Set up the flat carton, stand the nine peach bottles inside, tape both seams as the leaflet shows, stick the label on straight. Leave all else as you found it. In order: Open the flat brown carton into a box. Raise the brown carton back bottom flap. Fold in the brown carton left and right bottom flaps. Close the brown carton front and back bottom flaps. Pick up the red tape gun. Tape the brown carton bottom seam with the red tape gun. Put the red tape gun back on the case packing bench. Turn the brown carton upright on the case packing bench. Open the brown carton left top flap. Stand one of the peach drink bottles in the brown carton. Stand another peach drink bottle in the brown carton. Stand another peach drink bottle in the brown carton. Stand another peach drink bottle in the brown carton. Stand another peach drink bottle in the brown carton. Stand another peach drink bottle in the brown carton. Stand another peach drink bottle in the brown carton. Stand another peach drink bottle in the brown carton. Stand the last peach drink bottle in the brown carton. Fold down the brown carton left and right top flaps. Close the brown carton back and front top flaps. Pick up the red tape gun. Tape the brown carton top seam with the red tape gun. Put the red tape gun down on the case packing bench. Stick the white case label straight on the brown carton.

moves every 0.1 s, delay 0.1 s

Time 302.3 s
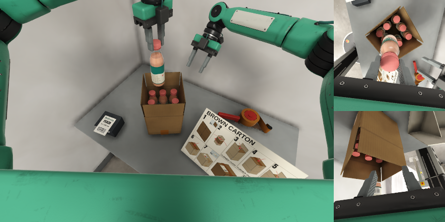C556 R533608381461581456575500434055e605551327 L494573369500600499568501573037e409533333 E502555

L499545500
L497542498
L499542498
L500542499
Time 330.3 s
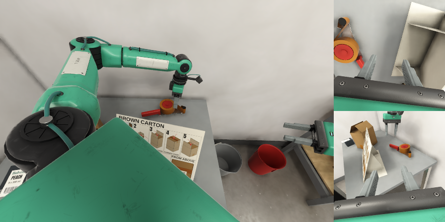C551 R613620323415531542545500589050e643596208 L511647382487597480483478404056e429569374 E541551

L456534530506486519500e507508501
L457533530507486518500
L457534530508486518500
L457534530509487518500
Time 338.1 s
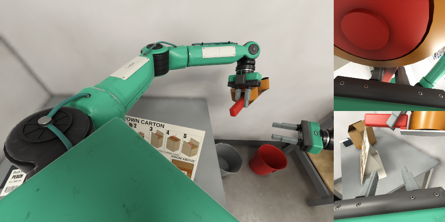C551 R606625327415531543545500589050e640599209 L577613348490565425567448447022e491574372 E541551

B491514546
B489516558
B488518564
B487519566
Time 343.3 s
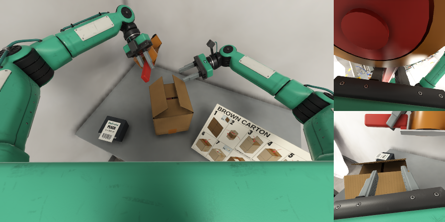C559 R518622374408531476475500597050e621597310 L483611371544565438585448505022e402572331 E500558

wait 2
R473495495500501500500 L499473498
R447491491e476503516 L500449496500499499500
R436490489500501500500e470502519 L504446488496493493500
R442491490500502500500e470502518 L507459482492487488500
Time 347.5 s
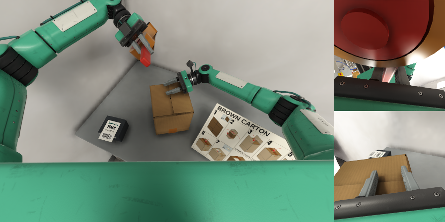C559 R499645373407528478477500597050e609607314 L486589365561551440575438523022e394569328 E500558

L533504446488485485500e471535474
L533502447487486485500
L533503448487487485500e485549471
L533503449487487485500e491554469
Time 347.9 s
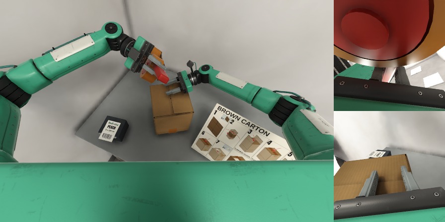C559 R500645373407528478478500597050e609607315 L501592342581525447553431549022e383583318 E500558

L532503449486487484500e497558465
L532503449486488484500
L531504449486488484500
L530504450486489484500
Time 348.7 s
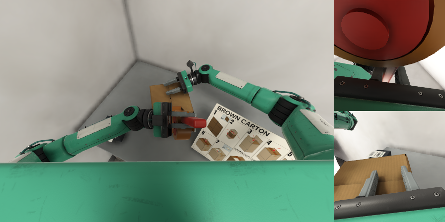C558 R500645373407528478478500597050e608607315 L524599300592465481498449586022e388632281 E500558

L482538494494494489500e510525432
L492543493501497495500e518520447
L500537497505500499500e520515468
L502520508e515508491
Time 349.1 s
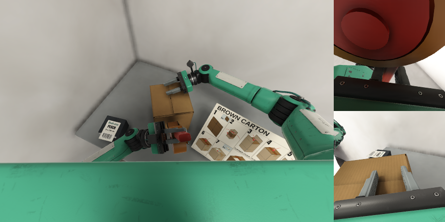C558 R500645374407528478478500597050e609607315 L518614297588453490486455588022e394645251 E500558

L500506513e509504502
L500500508
hold
hold
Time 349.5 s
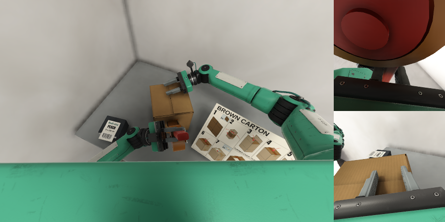C558 R500645374407528478477500597050e608607315 L518619301587453488487454588022e398647248 E500558

L500496507
L499495512
L499497510
L500499505
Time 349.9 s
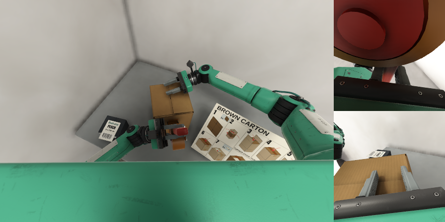C558 R500645374407528479478500597050e608607316 L517618304587452490487456589023e398647250 E500558

hold
hold
L501497500
L501493499
L501485500
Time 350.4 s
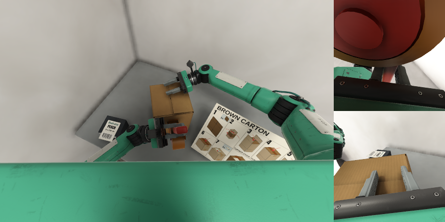C558 R500645374407528479478500597050e608607316 L517617304587452489486456589023e398647250 E500558

L501479500
L501475500
L501473501
L499474509499500500500e501499510
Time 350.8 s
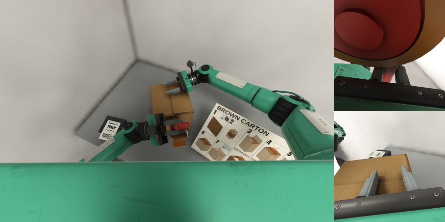C558 R500645374407528478478500597050e608607315 L517610304587452489487455588023e397647253 E500558

L498477517494500499500e506503506
L498481520492500498500e507503506
L498485522491499498500e508503504
L497488523491499499500e511505502
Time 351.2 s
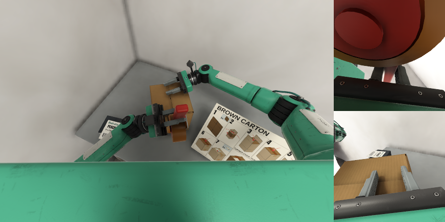C558 R500645374407528478478500597050e608607315 L516600310586450496486469594023e399647255 E500558

L497490523490500499500e513506501
L497491524490500498500e512505502
L497492524490499498500e509503505
L497493524490499498500e509503505
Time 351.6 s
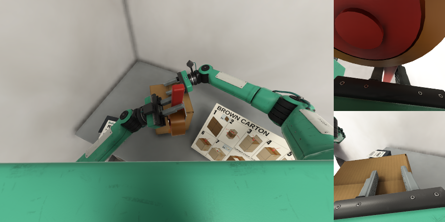C558 R500645374407528478478500597050e608607315 L515596319585448505486485598023e403649255 E500558

L497494525490500498500e510503505
L497495524490500498500e507501507
L497497524490500499500e503500509
L497499525489500499500e505501508
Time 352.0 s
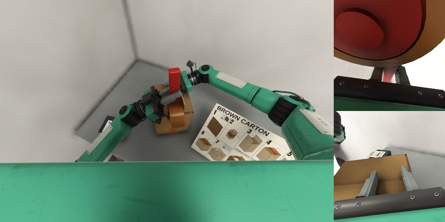C558 R500645374407528478478500597050e608607315 L513593331583447516485506599023e406650257 E500558

L497500525489499498500e507502507
L497501524490499498500e504500508
L497502524490500498500e502499509
L497504524490500498500e504500508
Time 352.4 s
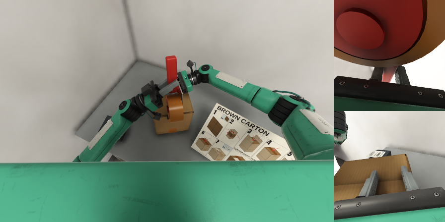C558 R500645374407528478478500597050e608607315 L512593342582449527485526595023e408650261 E500558

L497505524490500499500e506501506
L497506523490500499500
R506507499 L497506523491500499500
R509501500 L497505527494500499500
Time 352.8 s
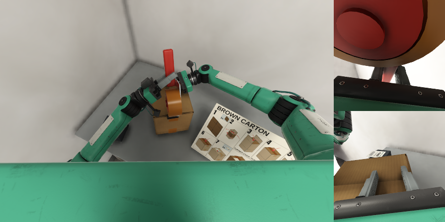C558 R500645374407528478478500597050e608607315 L510595351580452535486542590023e409649264 E500558

R515496501501500497500 L496503532497500500500e511499516
R530494504 L495501536500499500500e514499519
R540494505 L496501535500499500500e512497521
R528497503 L497502521
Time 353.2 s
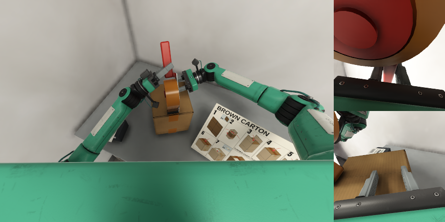C559 R506644374407530479478500598050e612605313 L508597364580455540487553584024e410647271 E500558

R509498500 L499500505
L499500498
hold
hold
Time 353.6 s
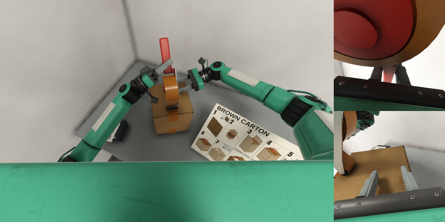C559 R513643375407531479478500597050e616603312 L507597370579455541487554583024e411646274 E500558

hold
R498499499
R497499499
hold
hold
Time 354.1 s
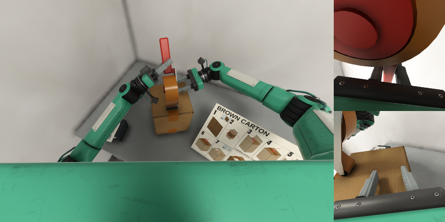C559 R513643375407531479478500597050e615603312 L507597370580456541487554583024e411646274 E500558

hold
R511501496 L498499514500500500500
R520503492 L495497531498500499500
R516508489 L494498538498500499500
R508510487e507502493 L494502538497500500500e513493523
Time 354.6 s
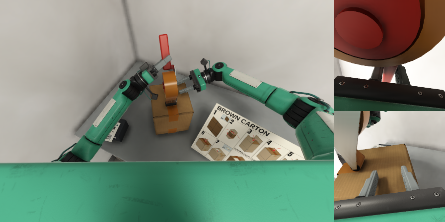C559 R516644374407531479478500597050e618604310 L506597375579456542487555582023e412645279 E500558

R502509490 L493504538496500500500e514492522
L493504540496500500500e511489525
L493505542495500500500e510487526
R500508499501500498500 L493505542495499500500e509486526
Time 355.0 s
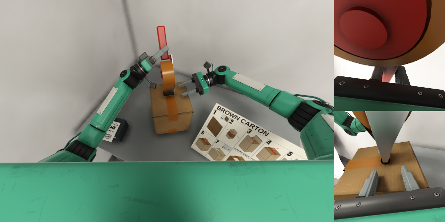C558 R519645371407529479478500597050e620604308 L504598393579458544489561578022e417641290 E500558

L493505539496499500500
L494505536496500500500
L494511536492500499500e514486521
L494518538487500498500e514485520
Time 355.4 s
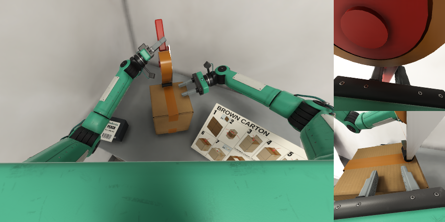C559 R519645371407529479478500597050e621604308 L500600413578461548490568572022e422634301 E500558

L494520537484500498500e509483520
L494519534485500499500
L496517526485500498500
L497517517487499498500
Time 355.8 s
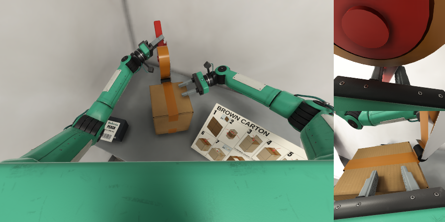C559 R519645370407529479478500597051e621604307 L498608427578469555492581558022e426627309 E500558

L498518513488499498500
L498519512489500498500
L499519509489500498500
L499519506488500498500
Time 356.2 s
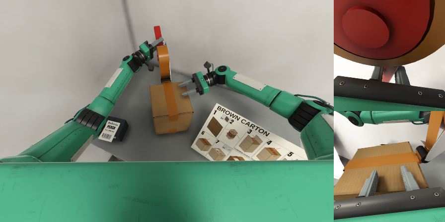C559 R519645370407529479478500598050e621604307 L497617435576477560493590542022e428624313 E500558

L499519504488500498500
L499517503490500498500
L500511497493500499500
L502504490
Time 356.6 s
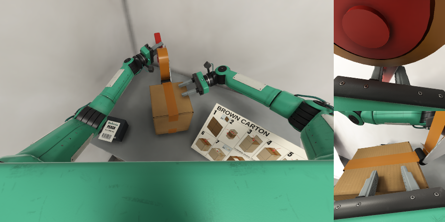C559 R519645370407529479478500597050e621604307 L496626438576485563496596527022e429622314 E500558

L503503488
L503504489
L502503491
hold
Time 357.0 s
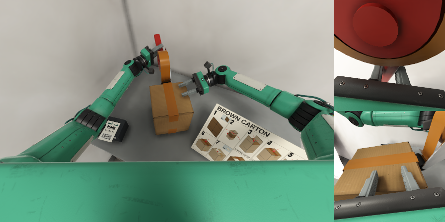C559 R519645370407529479478500597051e621604306 L497628436576486564496596526023e428624312 E500558

hold
hold
L502509496
L501517497
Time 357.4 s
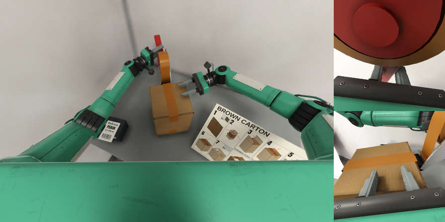C559 R519645370407529479478500597050e621604307 L497629435576486564496596526023e427625311 E500558

L501520497
L501516495498500499500
L502499491505500501500
L503480485512500502500
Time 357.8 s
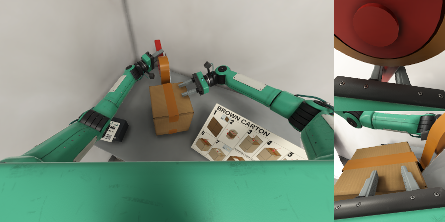C559 R519645370407529479478500598050e621604307 L497636435576485563496596528023e431625311 E500558

L502472482515500502500
L502471480516500502500e495509490
L502473479516500502500e495508489
L502474477516500502500
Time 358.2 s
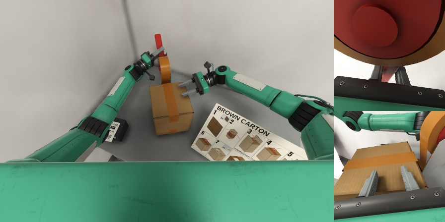C559 R519645370407529479478500598050e621604307 L498625428577473558491585551023e430630307 E500558

L503476476516500502500
L503477475516500502500
L503480475515500502500
L503483475515500502500
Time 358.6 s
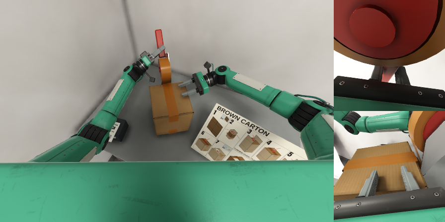C559 R519645370407529479478500597050e621604307 L500615417578462549488568572023e430635302 E500558

L503485476513500501500
L502488481510500501500
L500493501
L497497519497501499500
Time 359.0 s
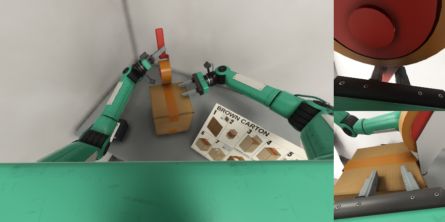C559 R519645370407529479478500597050e621604307 L501609409580455540487552584023e430638297 E500558

L498498518
hold
hold
L499499499498499500500
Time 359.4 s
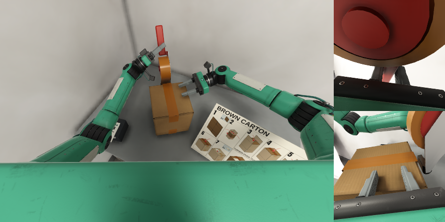C559 R519645370407529479478500597050e621604307 L500609415580456541488554583022e432634302 E500558

L499499499
L499498499499500499500
R499507498 L499497503498500499500
R499501498 L497493517493500498500
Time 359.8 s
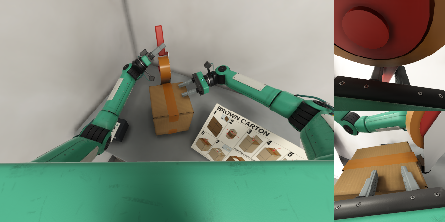C559 R519645370407529479478500597050e621604307 L500609415579456542487555582022e432635302 E500558

R501491498 L495487530488500498500
R506476500 L496474528488500498500
R512465496501498499500 L495465516491500501500e484480518
R513467471502489498500e516480498 L488479501499499512500e468483511
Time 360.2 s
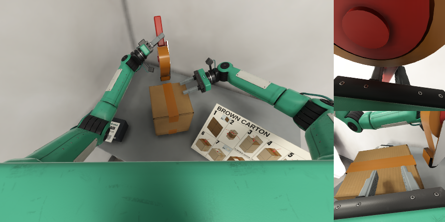C559 R520640370407531479478500598050e623601306 L499604424578460547489566575022e431629307 E500558

R511474445502479497500e515481497 L479502492508499524500e458485505
R509477435501475497500e512484497 L474514490512500528500e457483504
R509478435501474497500e509487498 L475515491513501529500e459480504
R511479436501473498500e506489499 L476514489513503529500e462478503
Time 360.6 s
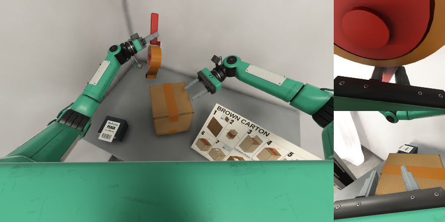C559 R527627347419535453450499587050e631593304 L490603424588484545467549581022e414622310 E500558

R513478435500473499500e505490500 L477513485513505528500e465478502
R513477435499473500500e503491501 L479510480514507528500e467478501
R512479439499474500500e501494502 L482509476514509527500e469478500
R507486463499484500500 L485507473514511526500
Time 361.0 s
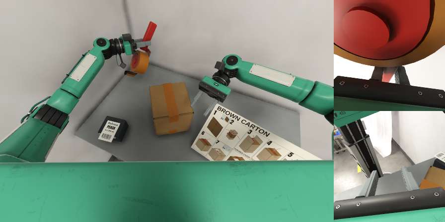C559 R532617320444536426420500561050e635588302 L480609417592514538461513591022e397614310 E500558

R503495487499494500500 L487506471514513526500
L490505470514515526500
L492503470514516525500
L492503469513518524500
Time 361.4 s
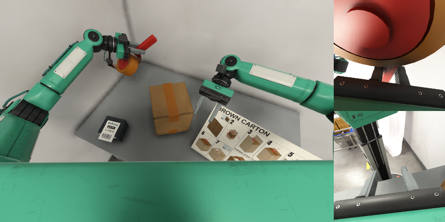C559 R534615314451536420415500553050e636587302 L474612405587542525482480596022e385604309 E500558

L490502468512520523500
L490502468512521522500
L490502468511523521500
L490502468509524521500e495479506
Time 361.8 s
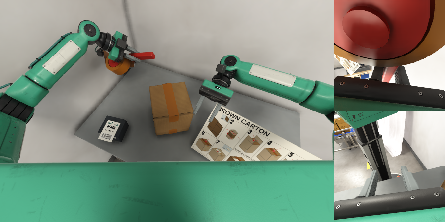C559 R534615314451536420415500552050e636587303 L470614393576563513515463591022e379596309 E500558

L490501468509525520500e497480507
L490500468508527518500e499483507
L489500468506528518500e501484508
L489500468505528517500e503485509
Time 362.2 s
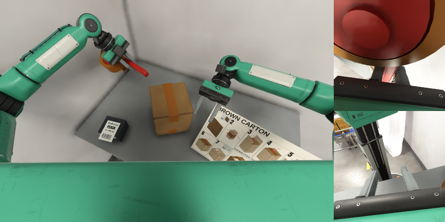C559 R534615314451535420415500552050e635587303 L465615378555584495563463568022e376588310 E500558

L490500471503527515500
L494499482501517509500
L499498493
L501498498501501501500
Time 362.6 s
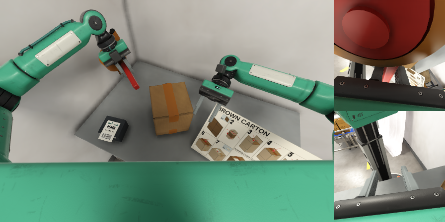C559 R533615314451535420415500552050e635587303 L461616368537592483586474544022e376583312 E500558

hold
L500498499502500501500
hold
R500499498
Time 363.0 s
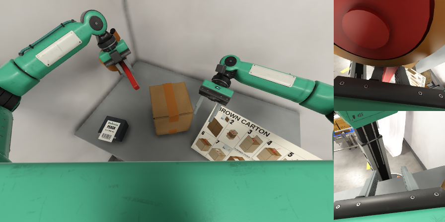C559 R534615314451536420415500552050e635587303 L461616368536592484586474544022e376583312 E500558

hold
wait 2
B499497491
B498492476
B497487461
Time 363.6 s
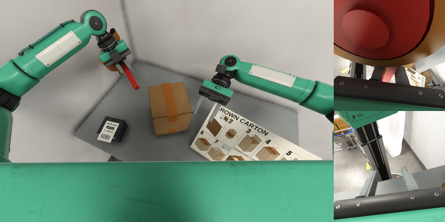C559 R534615314451536420415501552050e636587304 L462616368537592484586473544022e376583311 E500558

B496482448
B494479439
B494478435
L499497498 B494479435
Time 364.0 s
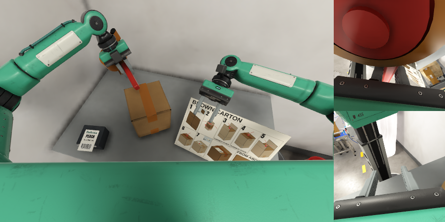C559 R534615313451535420415500552050e632587305 L461616368536592484586474543022e373583309 E500558

L498497498502500501500 B494481440
B495483450
L497498499 B497488464
R498499499 B499493480
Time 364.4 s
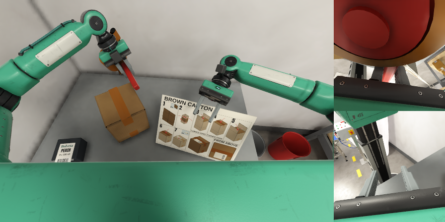C559 R533615314451535420415500552050e633587305 L461615368536592485586474543022e374583311 E500558

B500497489
B501495484
B502489469
B502484454
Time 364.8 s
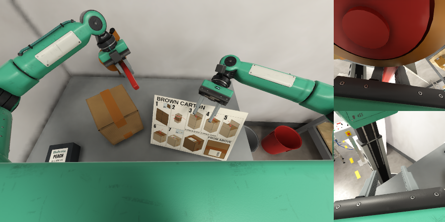C559 R534615314451536420415501552050e636587304 L461616369537592485586473543022e376583311 E500558

B502480442
B502478435
B503477434
L497498498501500501500 B503479438
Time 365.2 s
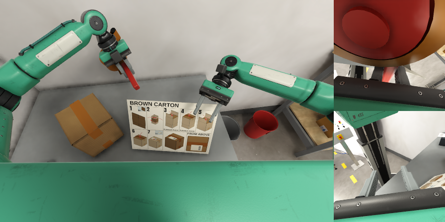C559 R533615313451535420415500552050e632587305 L461616368536592484586474543022e372583309 E500558

B502482446
B501486457
B501491473
B501496487
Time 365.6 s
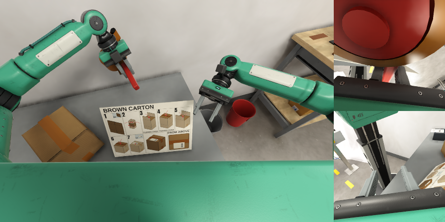C559 R533615313451535420415500552050e633587304 L461616368535592484587474543022e374583311 E500558

B502496488
B504493476
B507488460
B509484447
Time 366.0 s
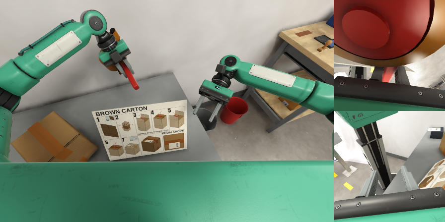C559 R534615314451536420415501552050e636587305 L462616369536592485586473543022e376583311 E500558

B510481438
B510480434
B510480435
B509482441
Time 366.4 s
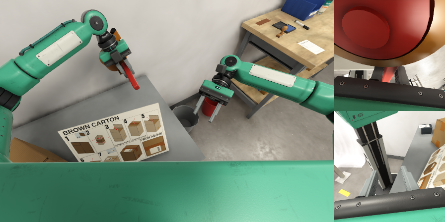C559 R533615313451535420415500552050e632587305 L461616368535592484587474543022e373583308 E500558

B508486450
B506490464
B503494480
hold
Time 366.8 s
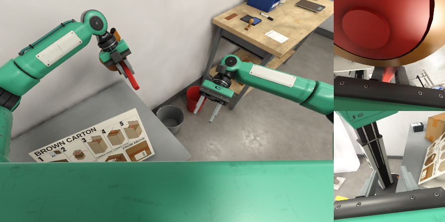C559 R533615313451535420415500552050e634587303 L461616368535592484587474543022e374583311 E500558

hold
hold
hold
hold
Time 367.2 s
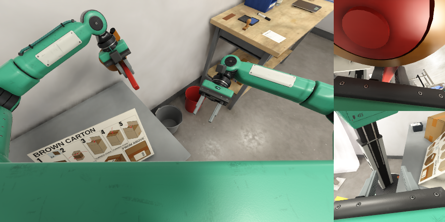C559 R534615314451536420415500552050e636587303 L461616368536592484586474543022e377583313 E500558

hold
hold
hold
L478514493501507504500
